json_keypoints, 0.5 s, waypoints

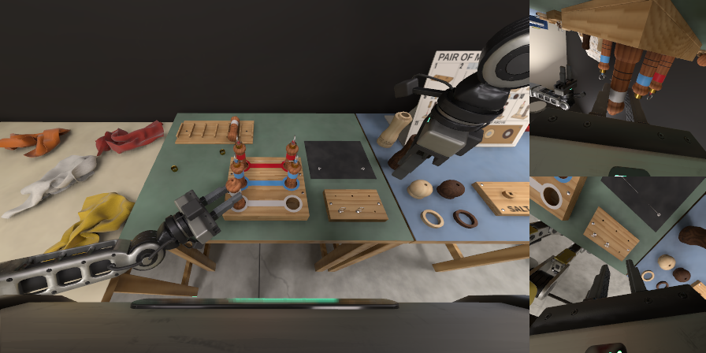R 341 -290 196, 0 0 -100, 77 -64 0, 30. L 331 79 108, 64 -77 0, 77 64 0, 27. Base. Head 0 55. Camera 112 0 488, 57 0 -82, 0 -100 0
{"right": {"points": [341.2, -290.3, 316.4, 321.8, -274.1, 196.4, 360.2, -306.1, 196.3]}, "left": {"points": [254.1, 170.9, 107.6, 349.1, 93.9, 108.1, 313.3, 63.9, 107.9]}, "base": [0.0, 0.0, 0.000], "head": [0.001, 0.959]}

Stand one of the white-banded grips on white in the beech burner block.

{"left": {"points": [254.3, 170.9, 90.4, 356.2, 99.8, 89.9, 306.5, 58.1, 90.2]}, "base": [0.2, 0.0, 0.000]}
